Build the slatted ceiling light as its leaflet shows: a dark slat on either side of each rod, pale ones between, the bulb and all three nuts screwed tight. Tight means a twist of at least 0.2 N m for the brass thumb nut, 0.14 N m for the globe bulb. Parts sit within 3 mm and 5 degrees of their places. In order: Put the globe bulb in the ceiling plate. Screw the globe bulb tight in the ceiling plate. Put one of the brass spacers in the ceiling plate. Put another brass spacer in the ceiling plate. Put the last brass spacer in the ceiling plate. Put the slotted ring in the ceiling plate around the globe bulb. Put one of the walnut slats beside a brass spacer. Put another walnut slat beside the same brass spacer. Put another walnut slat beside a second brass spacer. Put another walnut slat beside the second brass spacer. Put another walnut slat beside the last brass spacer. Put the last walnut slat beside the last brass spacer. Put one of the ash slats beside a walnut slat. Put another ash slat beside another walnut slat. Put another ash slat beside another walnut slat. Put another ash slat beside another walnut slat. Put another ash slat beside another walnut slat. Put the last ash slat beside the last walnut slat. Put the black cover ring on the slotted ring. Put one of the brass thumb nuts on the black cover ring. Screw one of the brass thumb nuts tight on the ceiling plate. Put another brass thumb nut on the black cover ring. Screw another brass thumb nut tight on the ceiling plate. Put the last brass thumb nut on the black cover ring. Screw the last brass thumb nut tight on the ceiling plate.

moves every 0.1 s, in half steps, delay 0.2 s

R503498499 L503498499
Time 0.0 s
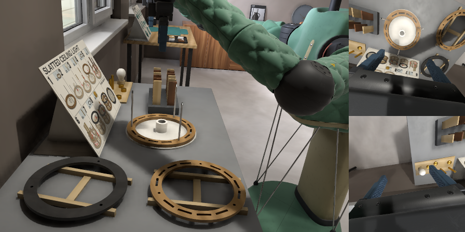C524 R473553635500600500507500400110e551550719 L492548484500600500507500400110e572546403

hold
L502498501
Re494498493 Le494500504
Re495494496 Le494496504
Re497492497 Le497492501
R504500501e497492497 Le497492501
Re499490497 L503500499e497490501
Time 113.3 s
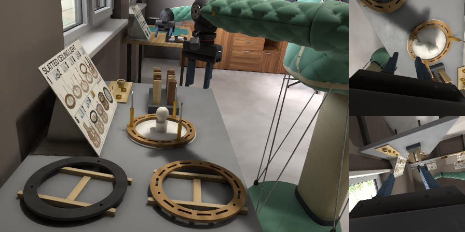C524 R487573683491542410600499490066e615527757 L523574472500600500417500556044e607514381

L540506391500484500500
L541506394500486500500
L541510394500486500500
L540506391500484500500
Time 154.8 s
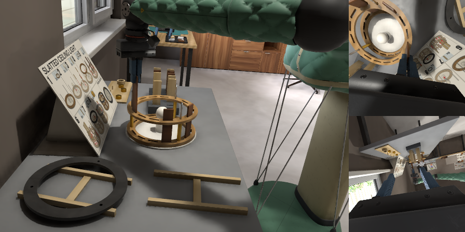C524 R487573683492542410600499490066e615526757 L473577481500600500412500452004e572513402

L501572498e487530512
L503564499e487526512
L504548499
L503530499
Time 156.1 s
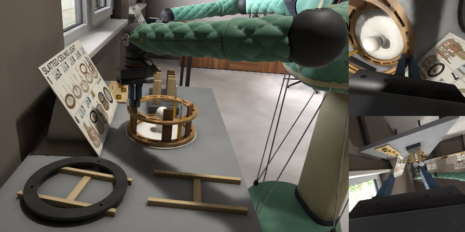C524 R487573683492542410600499490066e615526757 L473597481500600500412500452019e571521403

L501488498
L501470498
L504444501
L506420506500496500500
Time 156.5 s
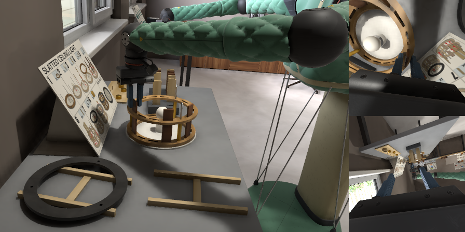C524 R487573683492542410600499490066e615526757 L473596481500600500412500452020e571520403

L510412525500490500500e485468512
Re485512495 L518420549500482500500e477468522
L527438572500474500503e466474528
L532462586500466500500
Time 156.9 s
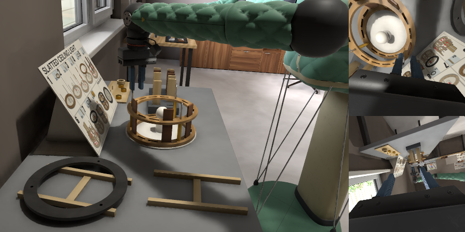C524 R487573683492542410600499490066e615526757 L474581484500600500415500448020e572515403

L532474593500464500504
L535486596500464500500
L536492594501464498500e453502547
L536494594503464499500e452500549
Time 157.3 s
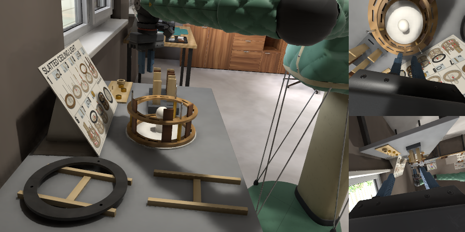C524 R487573683492542410600499490066e615527757 L480573503500600499430499429024e566511408

L534494593502462501500
L535494596500462500500
L534492593500464500500
L536494594500466500500e450504561
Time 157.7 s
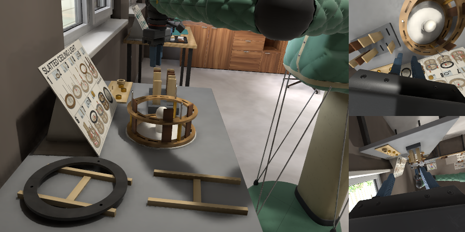C524 R487573683492542410600499490066e615526757 L487573523500600500452500412024e558511416

L536494594500464500500e451502565
L535494596502462501500e451502569
L535502596502462501500e452508572
L535514591500464500500e454512575
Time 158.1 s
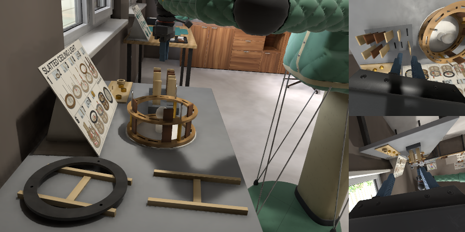C524 R487573683492542410600499490066e615526757 L494572543500600499476499403024e549511427

L531532584500468500500
L525552566502476501500
L518560543502484501500
L511550517500492500500
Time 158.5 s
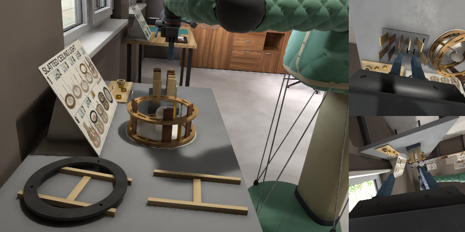C524 R487573683492542410600499490066e615527757 L500577562500600499501499400024e541512441

L505532504
hold
L503500499502500501500
hold
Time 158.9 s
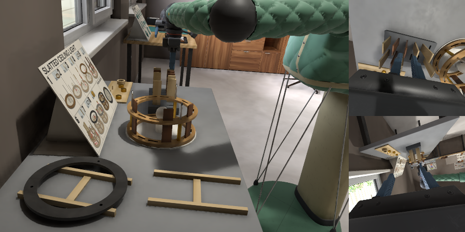C524 R487573683492542410600499490066e615527757 L502586566500600499506499400024e538519446

hold
L501510498
L501524498
L503536499e495520513
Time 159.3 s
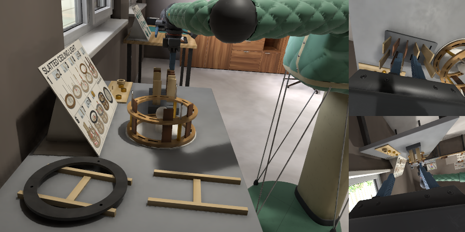C524 R487573683492542410600499490066e615527757 L502586566500600500506500400024e538519445

L503538499
L501534498
L501528498
L503514499
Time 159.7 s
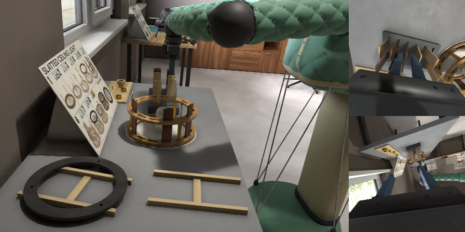C524 R487573683492542410600499490066e615526757 L502594566500600500506500400024e538522446

hold
hold
L501496498500500500476
hold
hold
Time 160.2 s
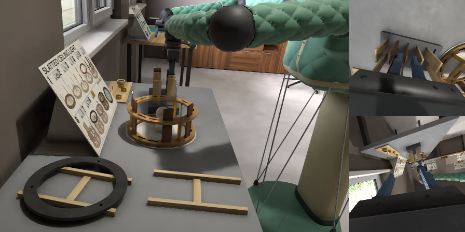C524 R487573683492542410600499490066e615526757 L502597566500600500506500400024e538525446

L503496499
hold
hold
hold
L503476499
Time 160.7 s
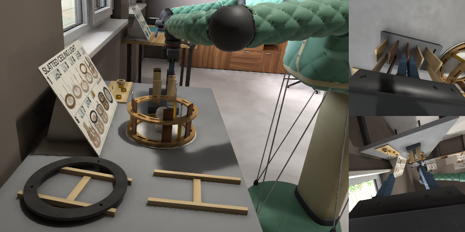C524 R487573683492542410600499490066e615526757 L502597566501600500506500400004e538524446

L503452499
L503422499e494460506
L503402497
L501386498
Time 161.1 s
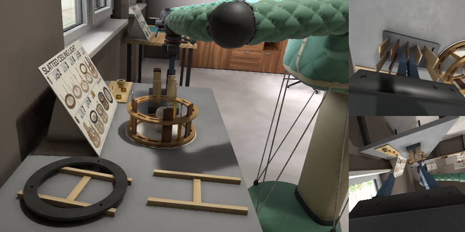C524 R487573683492542410600499490066e615526757 L502591566500600500506500400004e538522446

L501386496
L498396489500496500500e499452504
L491406478500488500500e504450495
L479430452500474500500e512470479
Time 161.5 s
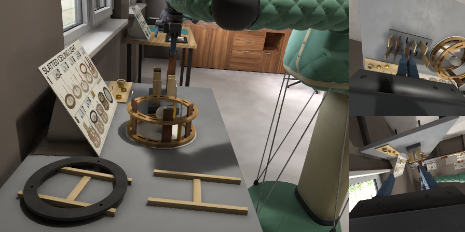C524 R487573683492542410600499490066e615526757 L502569566500600500506500400004e538511445

L468452424500462500500e523484460
L458472404500452500500
L457488397500448500500
L454490398500446500500
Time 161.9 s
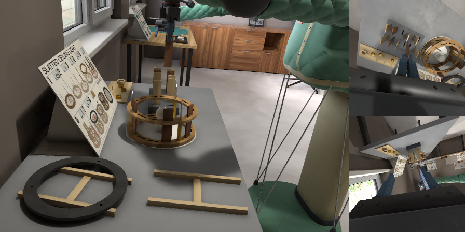C524 R487574683492542410600499490066e615525757 L496556554500600500527500404004e542503438

L453494396499446502500e531500456
L453494396499446502500e529496462
L453492396500446500500
L454494394500446500500
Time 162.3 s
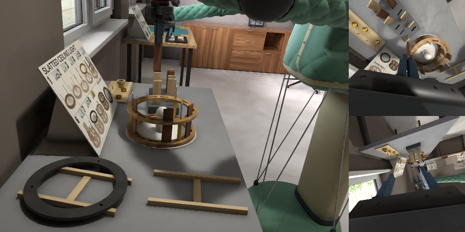C524 R487573683492542410600499490066e615526757 L486555533500600500562500421004e550503426

L455498396500448500500
L458512406497452501500
L464530419497458501500e511512487
L479554448499472502500
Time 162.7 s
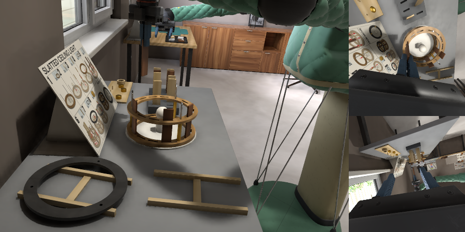C524 R487573683491542410600499490066e615526757 L475554511501600501587500451004e558503416

L489570471500486500500
L499568491500496500500
L501548498
L503526499
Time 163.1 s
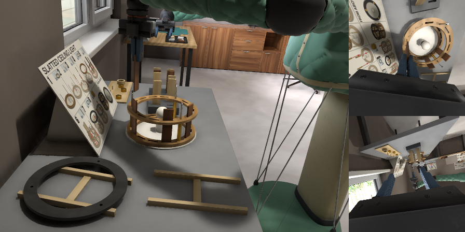C524 R487573683492542410600499490066e615527757 L471567502501600500594499467004e561507413

L503506499
hold
hold
L503506499
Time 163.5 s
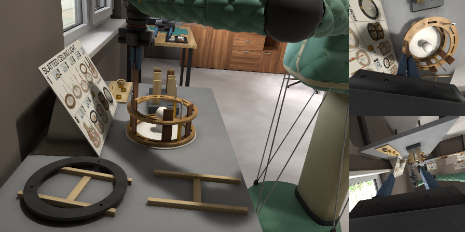C524 R487573683492542410600499490066e615526757 L471572502500600500594500467004e561511413

L500514500
L500516500
L503512499e490506511
L503508497e490504511
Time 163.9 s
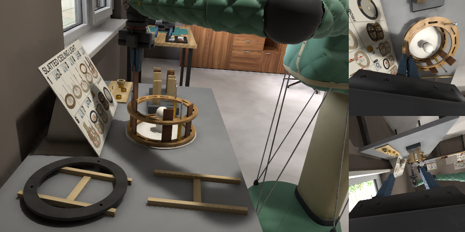C524 R487573683492542410600499490066e615527757 L471574502500600500594500467004e561512413

L503506497e490504511
L503504499
hold
L501498498
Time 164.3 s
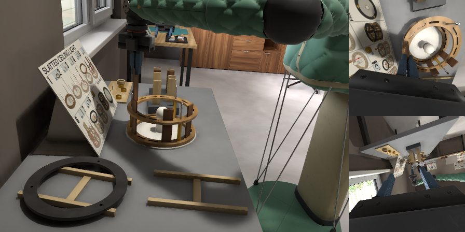C524 R487573683492542410600499490066e615526757 L471576502500600500594500467004e561512413

hold
L503500499
L503518499
L503540499
L503562499
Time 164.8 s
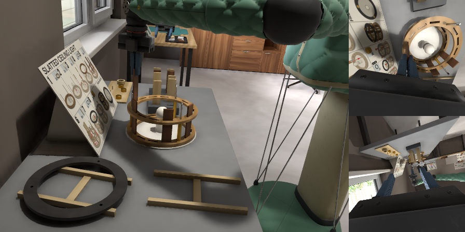C524 R487573683492542410600499490066e615526757 L471577502500600500594500467004e561512413

L503572497
L503562497e488532515
L503544499e488522515
L503530499e489514513
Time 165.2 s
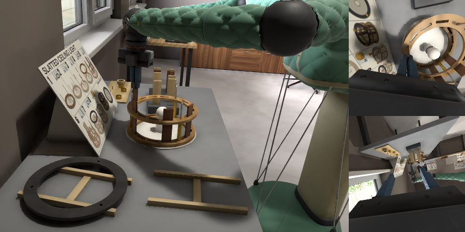C524 R487573683492542410600499490066e615526757 L471590502501600500594499467004e560518414

L503524499
L503514499
hold
hold
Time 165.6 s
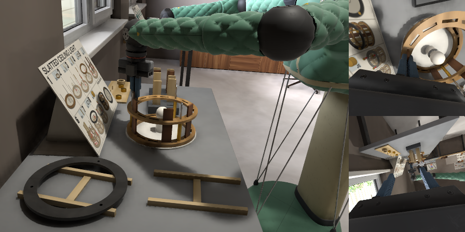C524 R487573683492542410600499490066e615527757 L471597502500600500594500467004e560521414

hold
L503498499500500500516
hold
hold
hold
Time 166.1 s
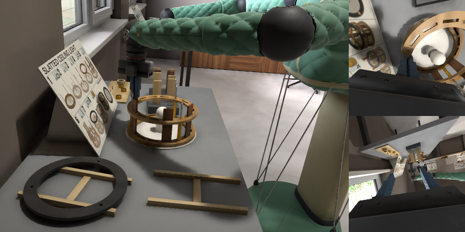C524 R487573683492542410600499490066e615526757 L471597502500600500594500467004e560521414

L501486496
L501468496
L504442501
L505418510500504500500
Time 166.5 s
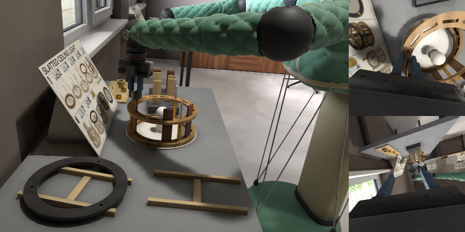C524 R487573683492542410600499490066e615526757 L471597502501600500594499467020e560521414

L509410529500514500500e483468517
Re485504495 L514420554500526500500e472468530
L519440577500538500504e461474543
L523462596500546500500e452488555
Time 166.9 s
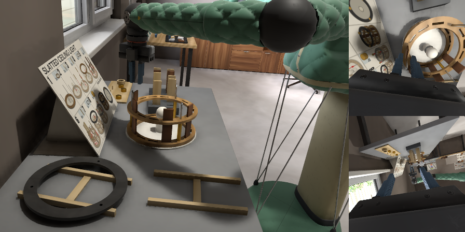C524 R487573683492542410600499490066e615526757 L471582505500600500593500463020e560515414

L522474604500548500505e450496563
L524486604501548498500e450500567
L526492603501550498500e449506569
L527492606502550501500e450506573
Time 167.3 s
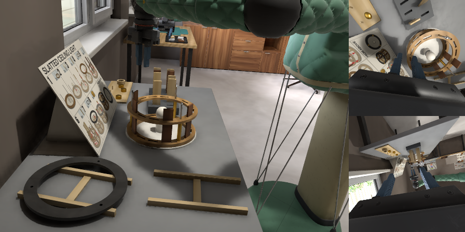C524 R487573683492542410600499490066e615526757 L475573524500600499577500436025e552510423

L527492606502550501500e451506576
L525492605500550500500e452504580
L526500605500550500500e452508585
L524512603502548501500e456512586
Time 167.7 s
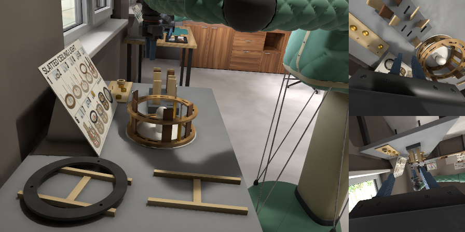C524 R487573683492542410600499490066e615526757 L480572546500600500549500413025e543510436

L522530591502544501500
L517548570500534500500
L513558545500522500500
L508552520502510501500
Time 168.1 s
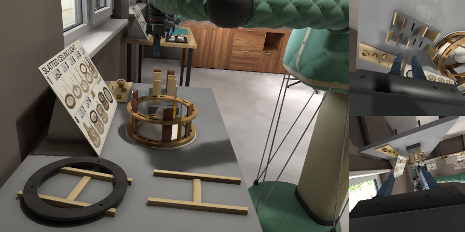C524 R487574683492542410600499490066e615526757 L485575568500600500517500401025e535511451

L503534503502504501500
hold
L503498499
hold
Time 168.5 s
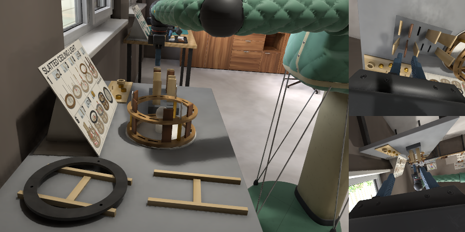C524 R487573683492542410600499490066e615526757 L486586574500600500506500400025e533518457

hold
L501510498
L501524498e494512517
L503538499e496522516
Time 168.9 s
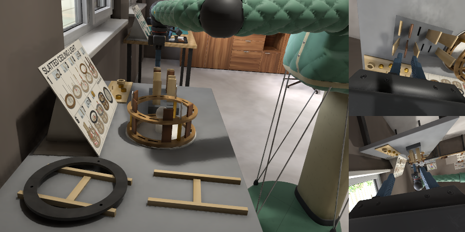C524 R487573683492542410600499490066e615526757 L486586574500600500506500400025e533518457

Re483512494 L503540499e496526516
L503536499
L503528499
hold
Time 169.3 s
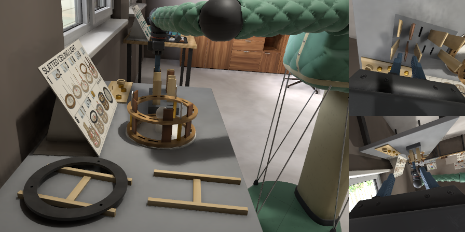C524 R487573683491542410600499490066e615525757 L486593574500600500506500400025e533521458

L503502497
hold
L503498499500500500475
hold
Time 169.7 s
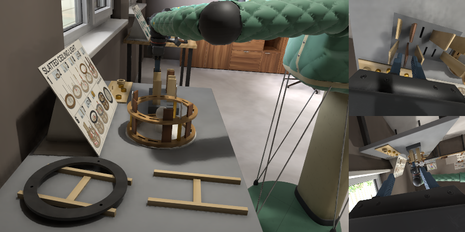C524 R487573683492542410600499490066e615526757 L486597574500600500506500400025e533523458

hold
hold
hold
hold
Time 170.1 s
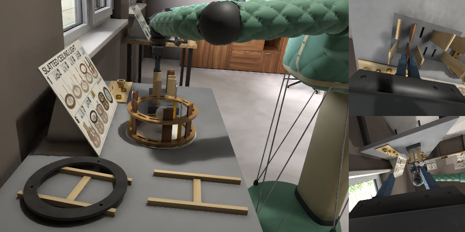C524 R487573683492542410600499490066e615526757 L486597574500600500506500400004e533523458

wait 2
L501478496
L501454496
L503426499
L503408499e495460507
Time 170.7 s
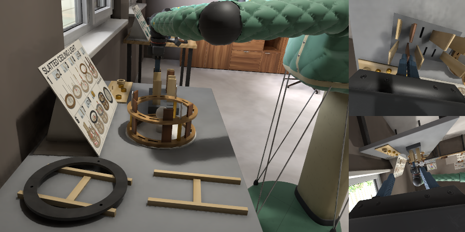C524 R487573683492542410600499490066e615526757 L486596574500600500506500400004e533523458

Re485506495 L503392499e495448509
Re485508495 L503392497e495448509
L505398493500502500500e497454508
L505402485500506500500
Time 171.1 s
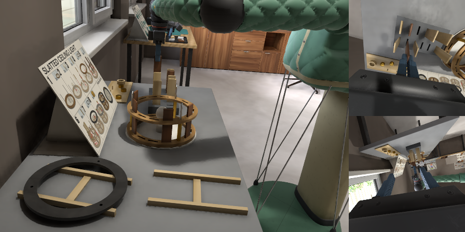C524 R487573683492542410600499490066e615525757 L486578574500600500506500400004e533513457

L520426463500516500500
L531442439500524500500
L538466420500532500500
L541482411501536498500e536498430
